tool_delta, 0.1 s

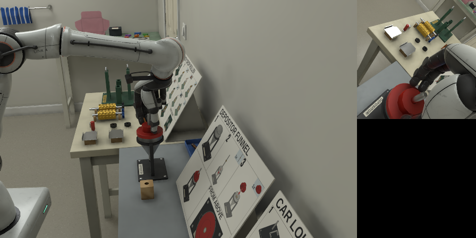R -107 493 1115, 2 100 2, -43 -1 90, 58, tips 22 27 177, 33 106 178, 9 106 178, -14 57 94, -31 55 85. Base. Camera 675, -1 40 92, 100 2 0

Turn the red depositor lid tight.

R500501501499503474480t499510499i500491500m500491500r500501499l500500500 B500500500
